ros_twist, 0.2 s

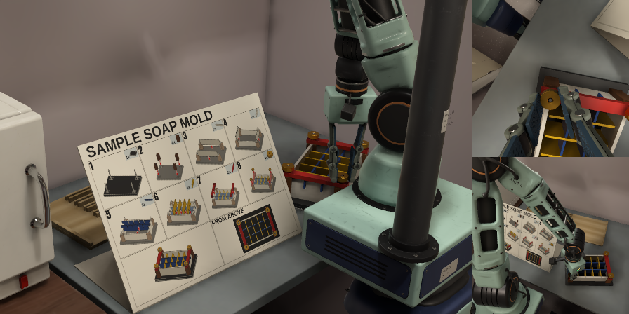R 257 -165 103, 0 0 -100, 65 76 0, 25. Base. Camera -543 996 796, 62 -65 -43, -71 -70 3

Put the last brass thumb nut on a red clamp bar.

twist: {linear: {x: 0.000, y: -0.002, z: 0.000}, angular: {x: 0.03, y: -0.02, z: -1.65}}
gripper: {position: 0.019}
cmd_vel: {linear: {x: 0.000, y: 0.000}, angular: {z: 0.00}}
